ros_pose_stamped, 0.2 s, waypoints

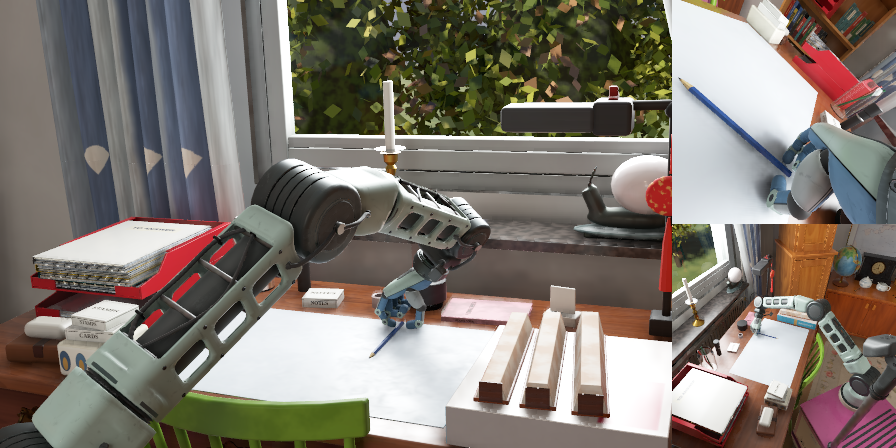R 895 315 -1, 0 0 -100, -71 71 0, 9, tips 14 24 90, 15 55 91, 6 36 62, -8 34 56, -18 33 50. Camera 291 -996 564, 34 91 -25, 93 -36 -5
pose: {position: {x: 0.8955, y: 0.3145, z: -0.0008}, orientation: {x: 0.382, y: -0.924, z: 0.001, w: 0.002}}
gripper: {position: 0.0091}
thumb: {thumb_x: 0.0142, thumb_y: 0.0238, thumb_z: 0.0904}
index: {index_x: 0.0146, index_y: 0.0546, index_z: 0.0910}
middle: {middle_x: 0.0056, middle_y: 0.0363, middle_z: 0.0624}
ring: {ring_x: -0.0085, ring_y: 0.0339, ring_z: 0.0556}
little: {little_x: -0.0180, little_y: 0.0330, little_z: 0.0497}

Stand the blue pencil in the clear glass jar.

pose: {position: {x: 0.8950, y: 0.3143, z: -0.0011}, orientation: {x: 0.382, y: -0.924, z: 0.002, w: 0.001}}
gripper: {position: 0.0045}
thumb: {thumb_x: 0.0141, thumb_y: 0.0268, thumb_z: 0.0903}
index: {index_x: 0.0146, index_y: 0.0507, index_z: 0.0915}
middle: {middle_x: 0.0056, middle_y: 0.0364, middle_z: 0.0625}
ring: {ring_x: -0.0086, ring_y: 0.0331, ring_z: 0.0551}
little: {little_x: -0.0183, little_y: 0.0330, little_z: 0.0482}
